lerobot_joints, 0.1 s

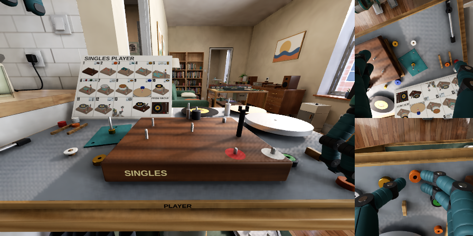R joints 90 98 -75 140 -90 72 154, 338 -278 45, -1 4 -100, -1 100 4, 22, tips 0 -21 144, 12 18 146, -12 18 146. L joints 124 88 -69 118 -62 102 129, 396 250 270, 0 0 -100, 39 92 0, 126, tips 0 75 145, 12 -74 147, -12 -74 147. Torso joints 408. Base. Head 0 19. Camera 192 0 179, 95 0 -32, 0 -100 0
{"right_j1.pos": 89.6, "right_j2.pos": 97.5, "right_j3.pos": -75.0, "right_j4.pos": 140.0, "right_j5.pos": -90.3, "right_j6.pos": 71.5, "right_j7.pos": 154.1, "right_grip.pos": 17, "right_thumb_x.pos": 0.0, "right_thumb_y.pos": -21.1, "right_thumb_z.pos": 144.2, "right_index_x.pos": 11.5, "right_index_y.pos": 18.0, "right_index_z.pos": 145.6, "right_middle_x.pos": -11.5, "right_middle_y.pos": 18.0, "right_middle_z.pos": 145.6, "left_j1.pos": 124.2, "left_j2.pos": 88.2, "left_j3.pos": -69.1, "left_j4.pos": 118.2, "left_j5.pos": -61.7, "left_j6.pos": 102.1, "left_j7.pos": 129.1, "left_grip.pos": 100, "left_thumb_x.pos": 0.0, "left_thumb_y.pos": 75.1, "left_thumb_z.pos": 145.4, "left_index_x.pos": 11.5, "left_index_y.pos": -74.0, "left_index_z.pos": 146.6, "left_middle_x.pos": -11.5, "left_middle_y.pos": -74.0, "left_middle_z.pos": 146.6, "t1.pos": 407.8, "forward.pos": 0.0, "left.pos": 0.0, "turn_left.pos": 0.0, "pan.pos": -0.1, "tilt.pos": 18.8}

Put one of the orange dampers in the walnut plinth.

{"right_j1.pos": 88.0, "right_j2.pos": 96.6, "right_j3.pos": -75.7, "right_j4.pos": 139.7, "right_j5.pos": -92.6, "right_j6.pos": 70.5, "right_j7.pos": 154.7, "right_grip.pos": 22, "right_thumb_x.pos": 0.0, "right_thumb_y.pos": -22.8, "right_thumb_z.pos": 145.7, "right_index_x.pos": 11.5, "right_index_y.pos": 21.2, "right_index_z.pos": 147.0, "right_middle_x.pos": -11.5, "right_middle_y.pos": 21.2, "right_middle_z.pos": 147.0, "left_j1.pos": 124.2, "left_j2.pos": 88.2, "left_j3.pos": -69.1, "left_j4.pos": 118.2, "left_j5.pos": -61.7, "left_j6.pos": 102.1, "left_j7.pos": 129.1, "left_grip.pos": 100, "left_thumb_x.pos": 0.0, "left_thumb_y.pos": 75.1, "left_thumb_z.pos": 145.4, "left_index_x.pos": 11.5, "left_index_y.pos": -74.0, "left_index_z.pos": 146.6, "left_middle_x.pos": -11.5, "left_middle_y.pos": -74.0, "left_middle_z.pos": 146.6, "t1.pos": 407.6, "forward.pos": -0.1, "left.pos": 0.3, "turn_left.pos": 0.0, "pan.pos": -0.1, "tilt.pos": 18.8}
